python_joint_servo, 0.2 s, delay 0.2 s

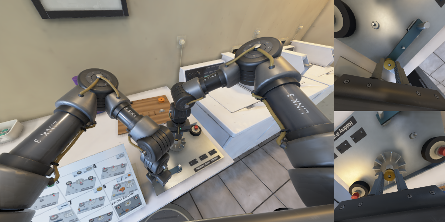R joints 107 9 -123 108 -57 7 4, 470 -94 81, 0 0 -100, -5 100 0, 29. L joints 96 -9 -114 128 -66 -10 -3, 291 16 41, 0 0 -100, -72 -69 0, 29. Torso joints 772. Base. Camera 132 -7 612, 72 -6 -69, -9 -100 0
right.servo_j([1.861, 0.155, -2.142, 1.887, -0.989, 0.120, 0.066])
right.gripper.move(0.029)
left.servo_j([1.672, -0.162, -1.987, 2.230, -1.160, -0.180, -0.045])
left.gripper.move(0.029)
torso.move(0.772)
base.move(0.000, 0.000, 0.000)

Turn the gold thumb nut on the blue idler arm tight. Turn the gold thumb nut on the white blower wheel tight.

right.servo_j([1.803, 0.189, -2.048, 1.881, -1.091, 0.090, 0.943])
right.gripper.move(0.019)
left.servo_j([1.687, -0.166, -2.004, 2.231, -1.135, -0.177, -0.952])
left.gripper.move(0.019)
